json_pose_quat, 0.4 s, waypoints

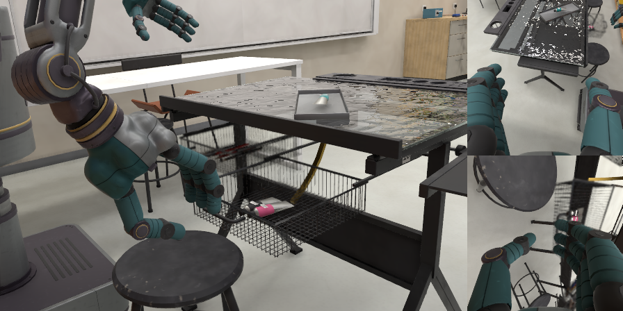R 261 -769 79, 58 3 -81, 81 2 58, 45, tips 0 -38 232, 37 35 235, 0 35 235, -37 35 235. L 738 90 383, 19 -74 -65, -97 -24 -1, 202, tips 0 120 232, 37 -117 234, 0 -117 234, -37 -117 234. Camera -106 -1428 424, 56 77 -30, 79 -61 -6
{"right": {"position": [0.261, -0.769, 0.079], "rotation": [0.209, 0.662, 0.684, 0.223], "gripper": 0.045, "thumb": [0.000, -0.038, 0.232], "index": [0.037, 0.035, 0.235], "middle": [0.000, 0.035, 0.235], "ring": [-0.037, 0.035, 0.235]}, "left": {"position": [0.738, 0.090, 0.383], "rotation": [0.255, 0.713, -0.561, 0.335], "gripper": 0.202, "thumb": [0.000, 0.120, 0.232], "index": [0.037, -0.117, 0.234], "middle": [0.000, -0.117, 0.234], "ring": [-0.037, -0.117, 0.234]}}

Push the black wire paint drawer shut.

{"right": {"position": [0.253, -0.769, 0.022], "rotation": [0.210, 0.663, 0.685, 0.216], "thumb": [0.000, -0.039, 0.232], "middle": [0.000, 0.035, 0.234], "ring": [-0.037, 0.035, 0.234]}, "left": {"position": [0.739, 0.089, 0.382]}}
